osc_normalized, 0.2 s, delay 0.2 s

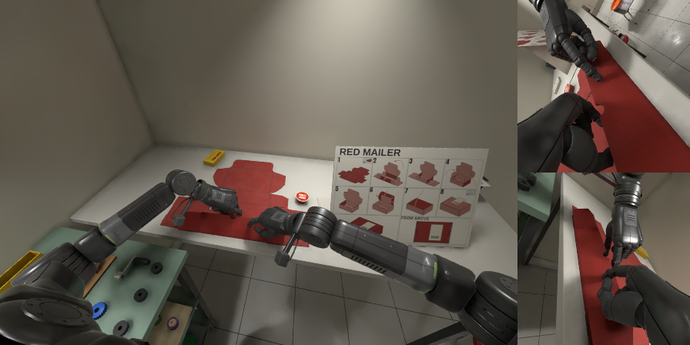R 412 146 847, 12 17 -98, 32 93 20, 0, tips 32 78 95, 29 108 122, 5 40 64, -10 38 59, -22 38 55. L 454 299 836, 36 5 -93, -19 98 -2, 19, tips 11 -26 123, 14 -76 124, 6 -44 67, -10 -41 59, -21 -40 54. Base. Head 22 38. Camera 85 31 1391, 71 30 -64, 38 -93 -1

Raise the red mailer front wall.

[-0.106, -0.049, 0.100, 0.081, -0.071, 0.023, 1.00, 0.000, 0.000, 0.000, -0.001, 0.007, 0.000, 0.000, 0.000, 0.000, 0.000, 0.000, 0.000, 0.000, 0.000, 0.000, 0.002, 0.001, -0.002, 0.000, 0.000, 0.000, 0.47, 0.000, 0.000, 0.000, 0.006, -0.007, 0.000, 0.000, 0.000, 0.007, 0.001, 0.001, 0.006, 0.005, 0.004, 0.007, 0.000, 0.000, 0.000, 0.000, 0.000]
